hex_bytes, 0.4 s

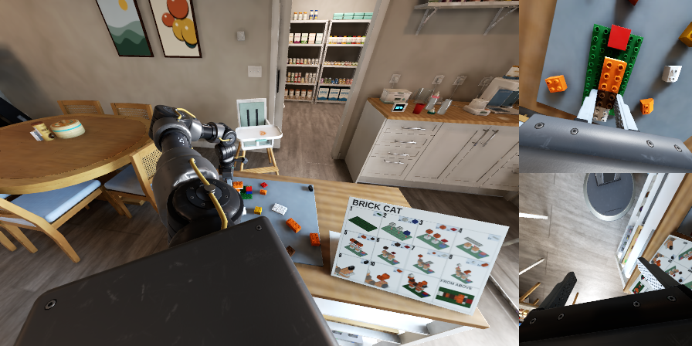R 340 321 -82, 0 100 0, -39 0 92, 110. L -153 611 670, 0 100 1, 6 1 -100, 31. Base. Head 67 39. Camera 690, 0 63 78, 100 0 0

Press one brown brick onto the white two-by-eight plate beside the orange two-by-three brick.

8008008008008008000008018027938008008009A9800800800800800
